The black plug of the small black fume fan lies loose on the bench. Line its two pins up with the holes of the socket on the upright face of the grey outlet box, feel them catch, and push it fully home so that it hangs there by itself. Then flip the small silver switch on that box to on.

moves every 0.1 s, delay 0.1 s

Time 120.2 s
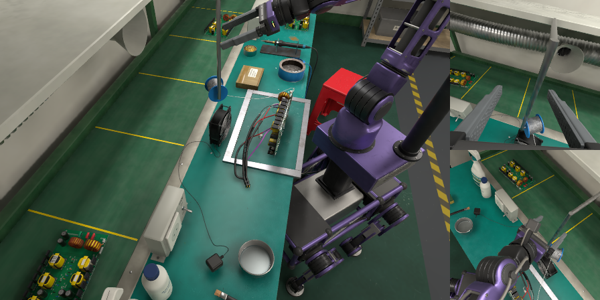C549 R495600438411546508505493600080e637563451

hold
Re499501506
Re497503515
Re495505521
Re494507523
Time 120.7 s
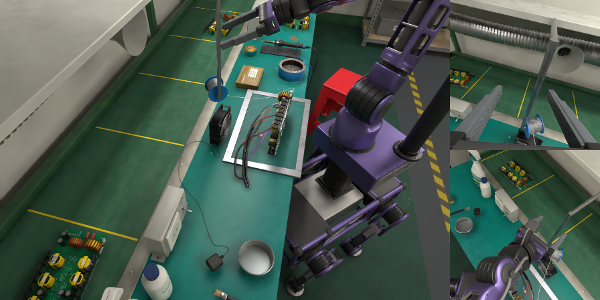C549 R495600438411546508505493600080e636564454

Re492507525
Re491508526
Re490509527
Re488511528
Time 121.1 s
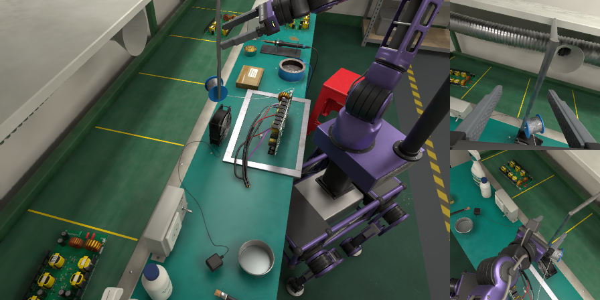C549 R495600437411545508505493600080e633567465

Re486512528
R500501500e485513528
R507502497502501500500e492511520
R519504490505501502500e506506507
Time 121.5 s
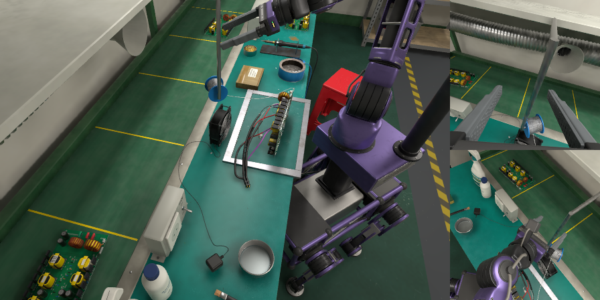C549 R495600437411545508505493600080e627572477

R525509478509502503500e509497492
R521518467512502501500e499484477
R513525458512502498500e486475466
R505528457511502496500e475471458
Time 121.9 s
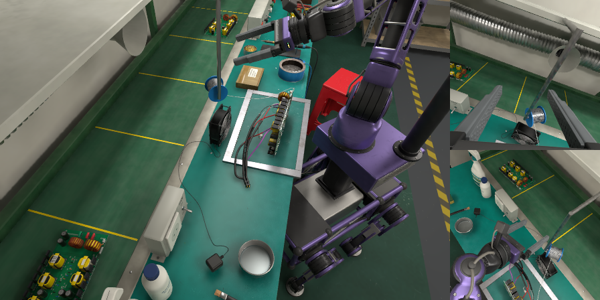C549 R504606426411541517508478597080e628571475

R498530456509502494500
R494531456507501492500e464477453
R495524467505500493500e467487469
R497511485e478496491
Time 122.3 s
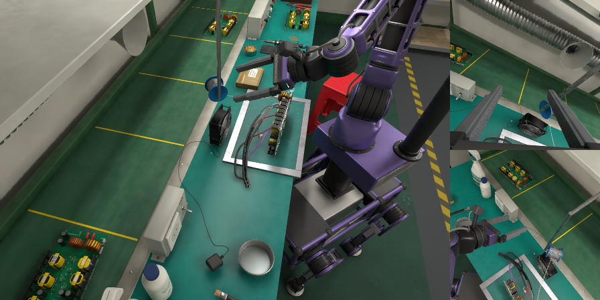C549 R503619408415547525508465593080e615559455

Re487501507
R500500500e489503511
Re489504511
R500501499e488503509
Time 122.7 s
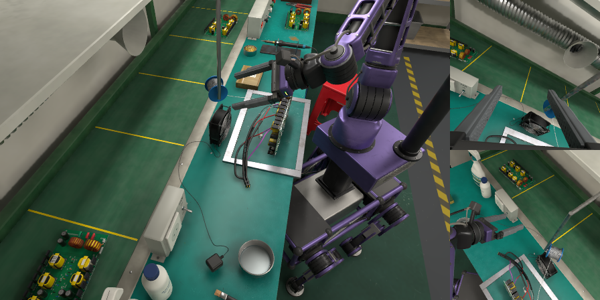C549 R503620405416548525507464593080e607558454

R496511485501500497500e489495481
R493523469503500493500
R494519473503500494500e490491458
R498507490e490498488
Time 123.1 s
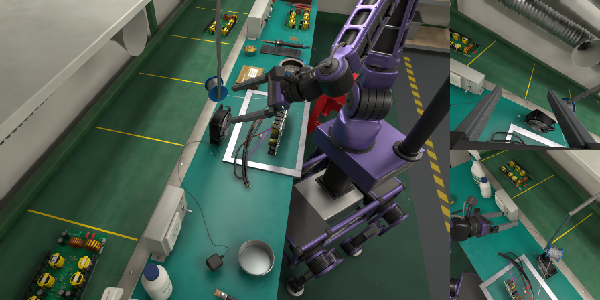C549 R501626397419552527505461592080e602556446

R500501500500500499500e489502506
Re488503510
R500500500e487504511
Re486504512
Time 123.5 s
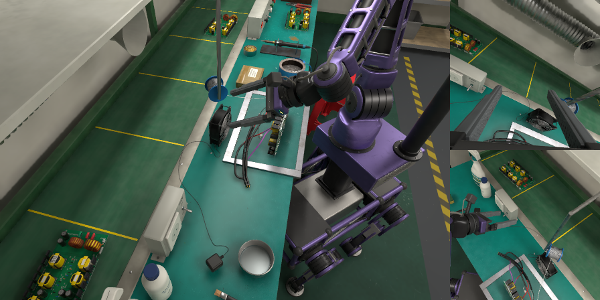C549 R501627396420553527505461592080e598556445

Re484505512
Re483506513
Re481507513
R498506493500500498497e484503498
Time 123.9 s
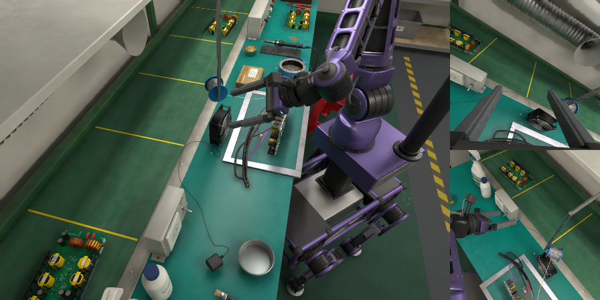C549 R501627396420553527505461592080e591558450

R495518479502500494500e498492463
R494525469503500492500e519486431
R495520472502500493500e539488421
R497512480501500494500e550497422
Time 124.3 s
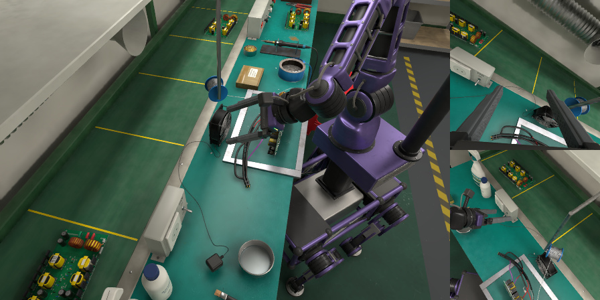C549 R499635387425559529501458591077e591556436

R497509483500499495500e544506430
R495512484500499496497e523510447
R495512483500499496500e508510461
R493518476501499492500e497513460
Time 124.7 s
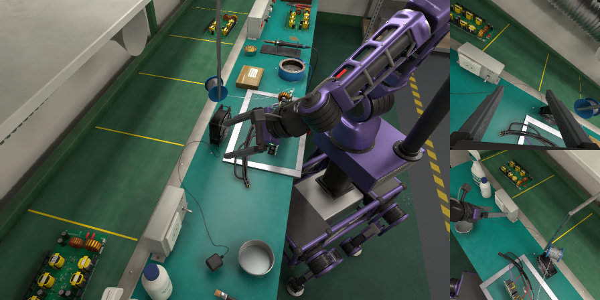C549 R497639380429564529498457590074e608557405

R491527466501499488496e485517456
R490533460501498486500
R490534459500498485497
R490535459500497483500
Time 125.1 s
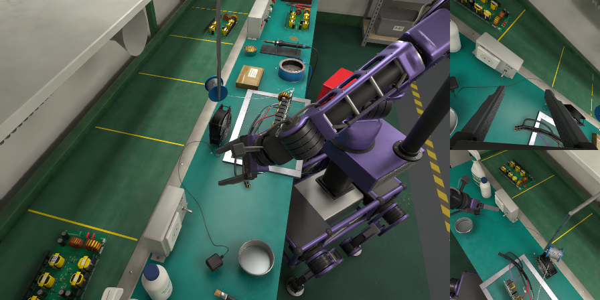C549 R493651365441575529488456589067e602565386

R490535460499496482500
R492532463498496482500
R493531465499496482496
R493529468499496482500
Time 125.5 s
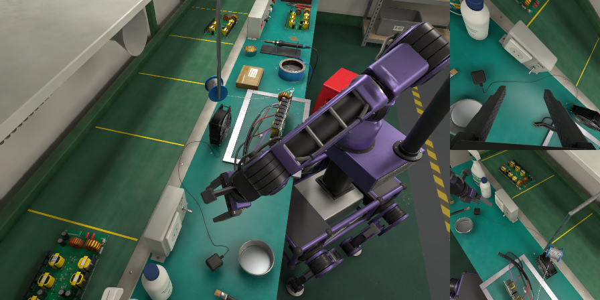C549 R489667347462589526473462589063e585575375

R494527471498496482500
R496525474498495482500
R497524476498494483497
R498522478497494483500
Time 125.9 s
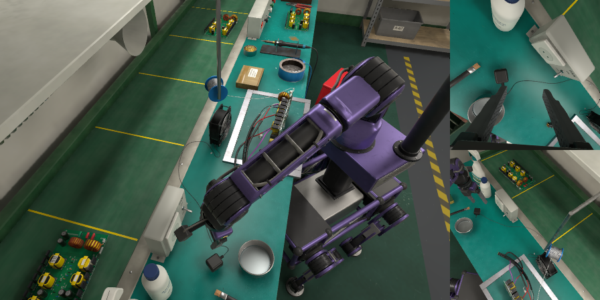C549 R487678335486596523458474587060e567589369

R499520481497495482500e459539502
R501520483498494482500e456544508
R501519485498494483500e457552511
R501514489497495486500e463551510
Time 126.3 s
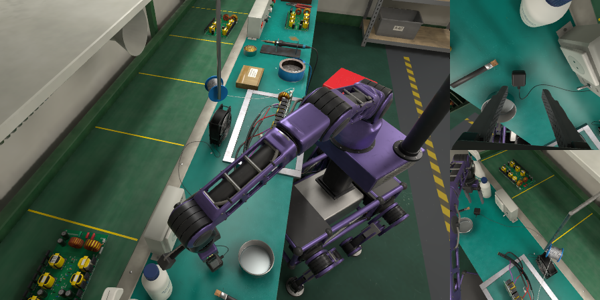C549 R487688326511597519445490583060e549606369

R500509493498496490500e476547506
R501503496498498494500e487531502
R500502499
hold
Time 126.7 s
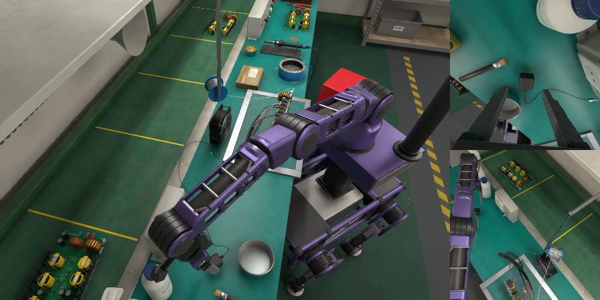C549 R487691324523596517441500581060e537626372

hold
hold
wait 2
R501500499
hold
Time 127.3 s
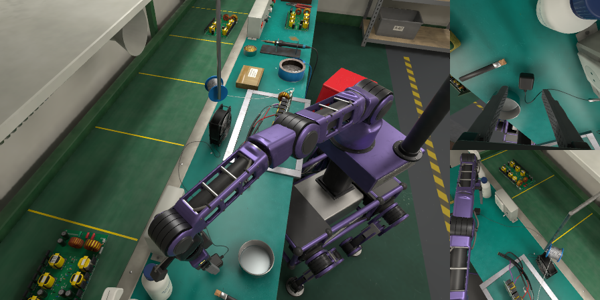C549 R487691324523596517441500580060e537626372

R500500499
hold
hold
R503512504500500500497
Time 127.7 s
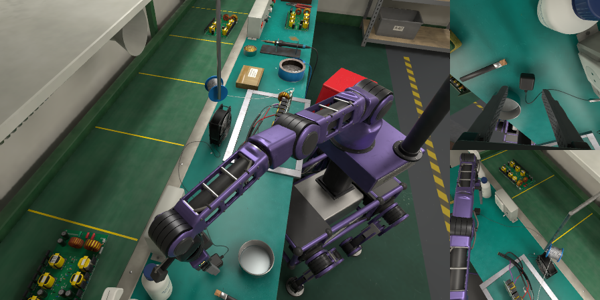C549 R487691323523596517441500580060e537626372

R507524508500500500496
R508528509
R507528507500500500496
R505523505
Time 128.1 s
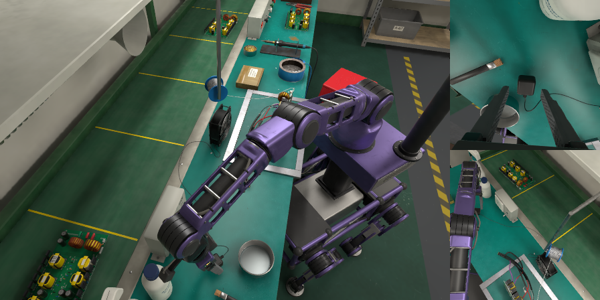C549 R490701327523596517441500580052e537620375

R504515502500500500494
R502509501
R501505501
hold
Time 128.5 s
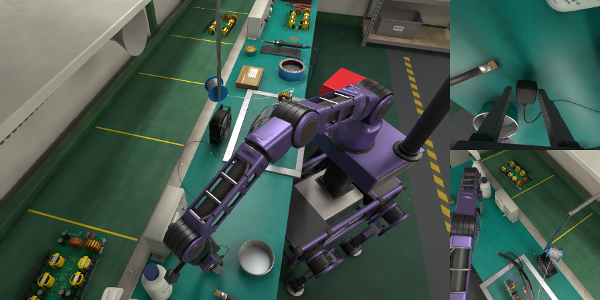C549 R492707328523596517441500580046e536620376

hold
R500500500500500500460
R500500500500500500460
R500500500500500500464
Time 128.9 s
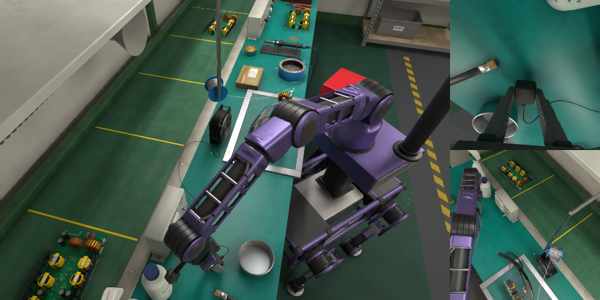C549 R492707328523596517441500580035e536620376

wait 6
R500501501
hold
hold
R500492501500501503500
R500483501499503507500
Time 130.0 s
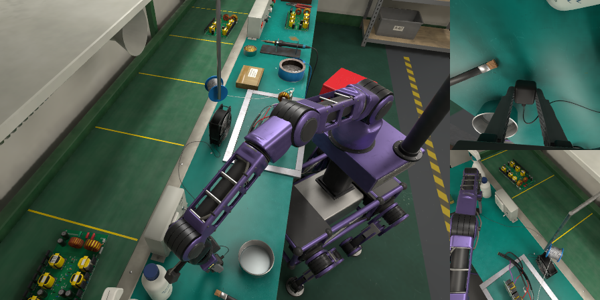C549 R492707328523596517441500580035e536620376

R500479501498505512500
R500481502497507516500
R501482503496508517500
R500484504496508517500
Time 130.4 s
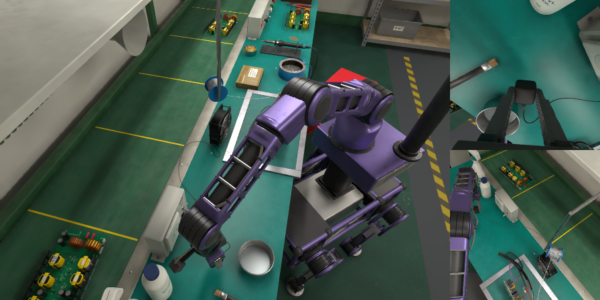C549 R492700329508599513447493585035e542603380

R499487505497508518500
R499489505497507517500
R498491505497507517500
R497492506497508517500
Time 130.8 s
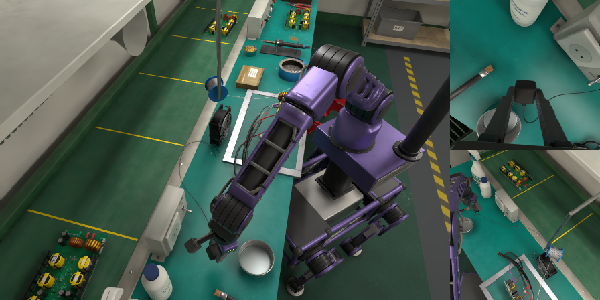C549 R491694331483598508460485591035e554587382

R497494506497508517500
R496496506497508517500
R496497506497508517500
R495499507497508518500e535499476
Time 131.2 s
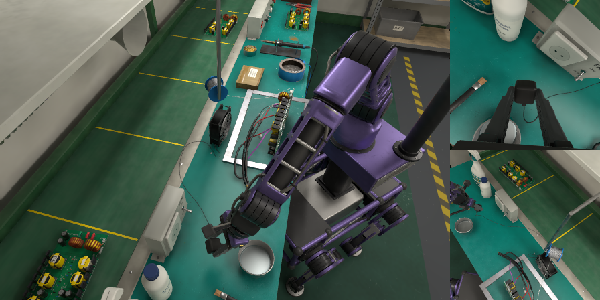C549 R490691333459591507476482595035e566581379

R495501507497508518500e538506471
R495502507497508518500e538513467
R493503507497508517500e540521464
R492504507497508517500e542531460
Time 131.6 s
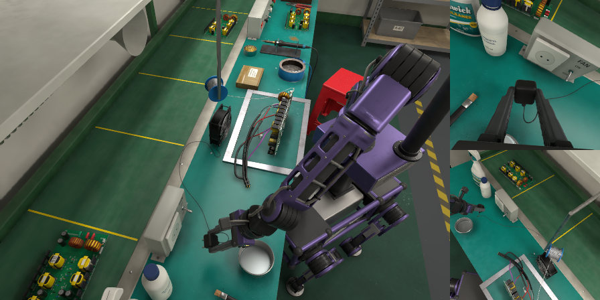C549 R487692337437577510493482598035e581583367

R491505507497508518500e542541459
R490505507496508518500e541550461
R489507506496508518500e538559464
R489508506497508518500e532563470
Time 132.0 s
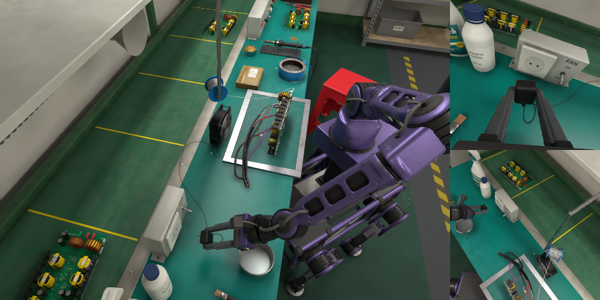C549 R483694340420559514508487599035e599599350

R488509505497508517500e524563477
R487509505497507517500e515563483
R487509504497506514500e508549490
R490508504498504509500
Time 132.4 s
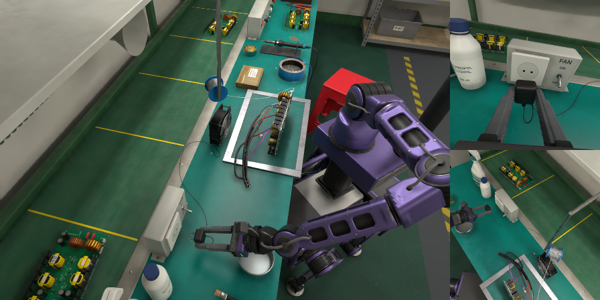C549 R478697342410537522522496597035e609627339

R494505503499502504500
hold
hold
hold
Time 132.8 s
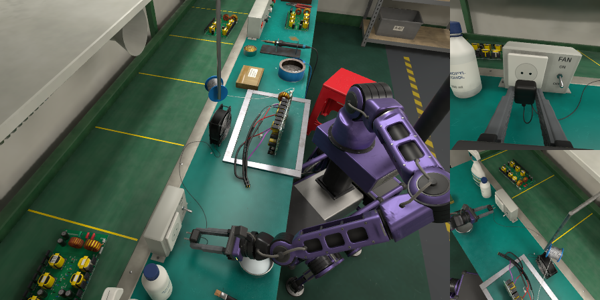C549 R475699343408529525526500597035e609636338

R494499502
R488498504500500501500
R487499504
R490499502
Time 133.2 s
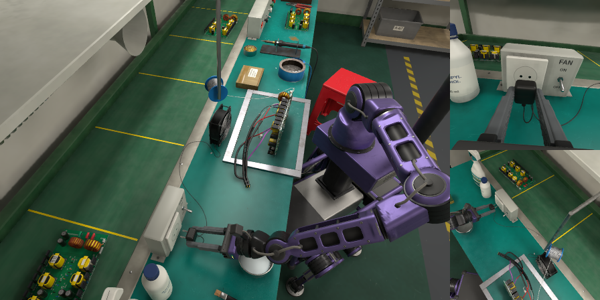C549 R472699344407529525526500597035e607636338

R491500502
R493500502
R494500502
R494500501
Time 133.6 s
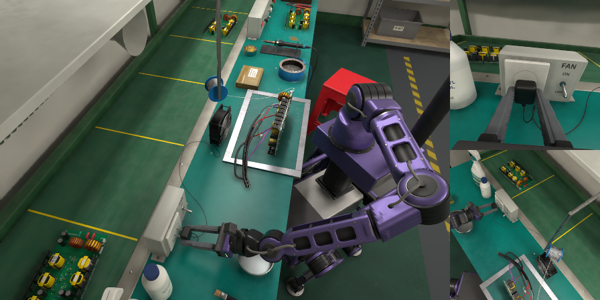C549 R468699345407529525526500597035e604638338

R494500501
R494500502
hold
R496500502
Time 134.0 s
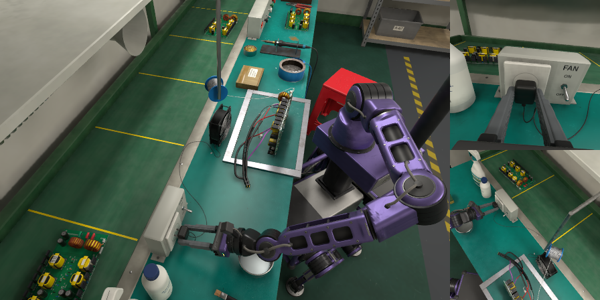C549 R467699345407529525526500597035e603638338

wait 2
R491500502
R487501504
R485501504
R484501504
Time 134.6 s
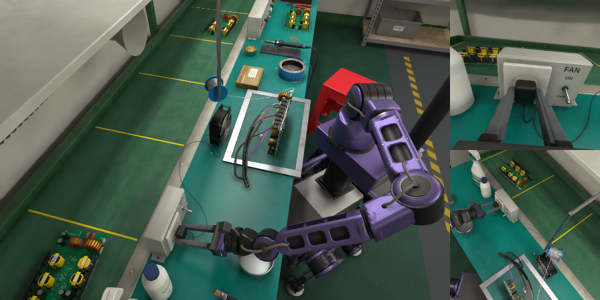C549 R465699346407528525526500597035e601638338

R481501505
R481502505
R482501505
hold
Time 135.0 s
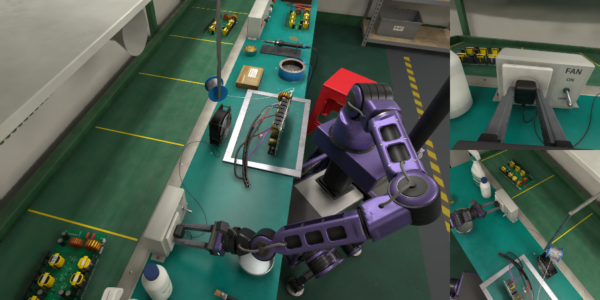C549 R464699346407529525526500597035e599639338

hold
R488501503
R493500502
R498500501
R502499500
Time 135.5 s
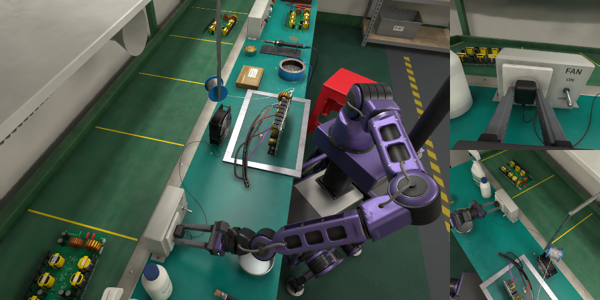C549 R464699346408529525526500597035e599638338

R503499499
hold
hold
R503499499500500500517
hold
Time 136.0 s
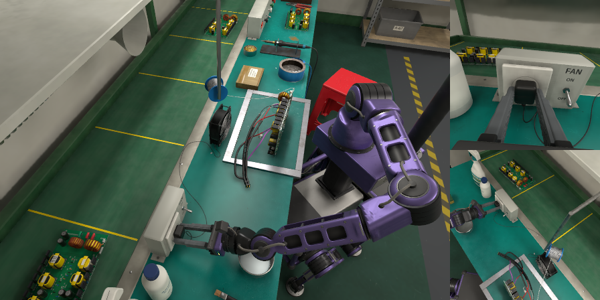C549 R464699346407529525526500597035e600638338

hold
hold
R504500499
R512500497
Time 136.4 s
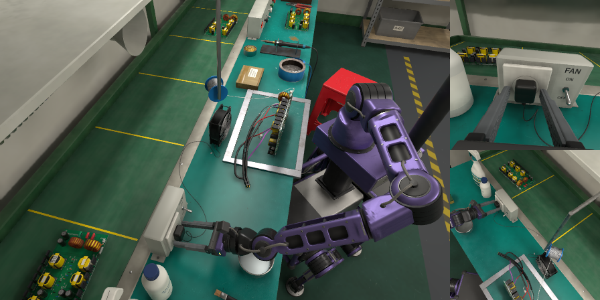C549 R465698346407529525526500597052e600638338

R518500496499500497500
R520500497498500492500
R520504505497500489460
R517512519497500488460
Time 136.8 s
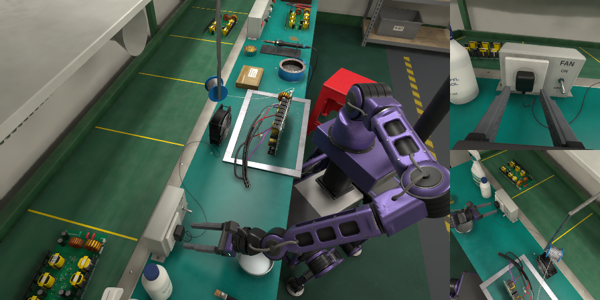C549 R472698345410536524526500597051e604631339

R512518531497500488462
R505518538497500488500
R498514536497500490500
R491509527498500493500
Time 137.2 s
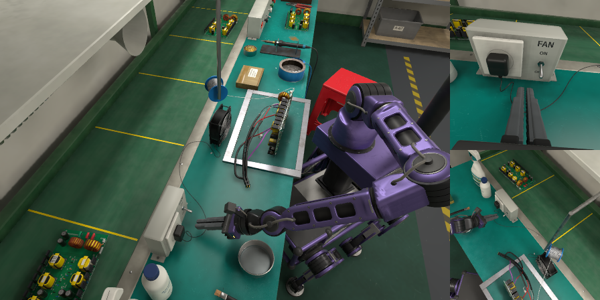C549 R476706358418552522526500597003e603623340

R488504516499500496500
R488499508500501498500
R492498503
hold
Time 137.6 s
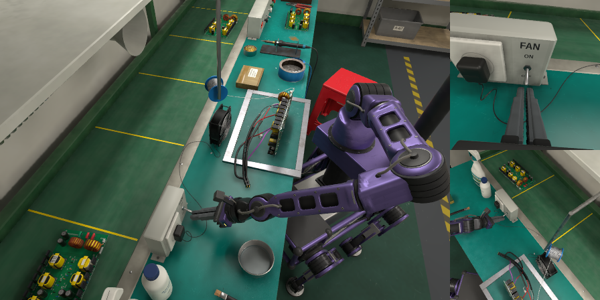C549 R472707365421557522526500596003e595621341

hold
hold
R500493500
R500487500
R500485500
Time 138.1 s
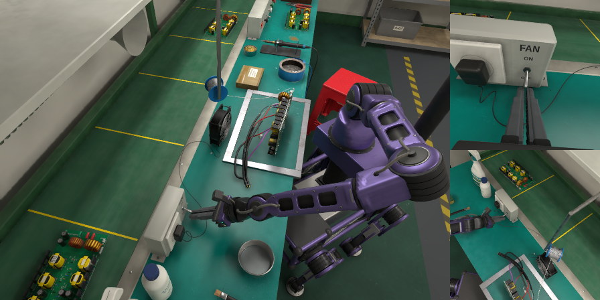C549 R471706365421557522526500596003e594620342

R499483500
R497488501
hold
hold
